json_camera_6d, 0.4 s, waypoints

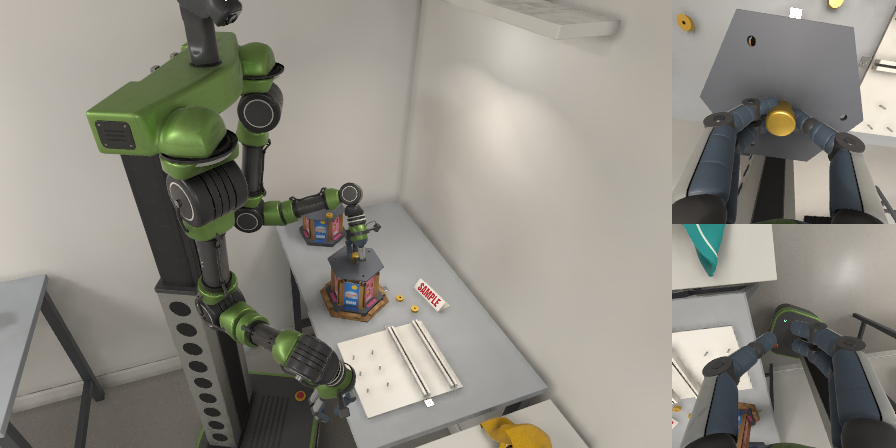R -13 444 1013, -11 81 57, -94 10 -33, 16, tips 0 -17 145, 12 16 146, -12 16 147. L 69 118 1471, -3 77 63, 36 60 -72, 11, tips 0 14 144, 12 -14 146, -12 -13 145. Base. Camera 2020, 1 -80 -60
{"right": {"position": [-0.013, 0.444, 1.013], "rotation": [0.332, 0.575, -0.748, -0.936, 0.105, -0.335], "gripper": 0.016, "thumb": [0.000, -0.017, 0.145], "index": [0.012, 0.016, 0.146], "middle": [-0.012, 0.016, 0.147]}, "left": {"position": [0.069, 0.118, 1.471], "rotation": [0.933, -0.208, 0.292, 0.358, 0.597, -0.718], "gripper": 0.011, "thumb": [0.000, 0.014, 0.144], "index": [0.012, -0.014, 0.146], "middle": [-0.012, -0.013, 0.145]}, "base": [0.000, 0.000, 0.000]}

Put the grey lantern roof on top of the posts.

{"right": {"position": [-0.013, 0.443, 1.013], "rotation": [0.332, 0.575, -0.748, -0.936, 0.105, -0.335], "gripper": 0.016, "thumb": [0.000, -0.017, 0.145], "index": [0.012, 0.016, 0.146], "middle": [-0.012, 0.016, 0.147]}, "left": {"position": [0.069, 0.128, 1.477], "rotation": [0.933, -0.222, 0.282, 0.359, 0.607, -0.709], "gripper": 0.000, "thumb": [0.000, -0.003, 0.136], "index": [0.012, 0.003, 0.138], "middle": [-0.012, 0.000, 0.139]}, "base": [0.000, 0.000, -0.001]}
